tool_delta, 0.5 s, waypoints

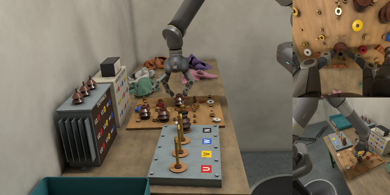R 100 487 1326, 0 100 0, -98 0 20, 38, tips 0 -31 176, 30 124 157, 0 30 178, -30 125 157. Camera 573, -4 35 94, 99 10 0

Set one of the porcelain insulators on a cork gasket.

R500499506500500500487t500504500i500500500m500491500r500500500
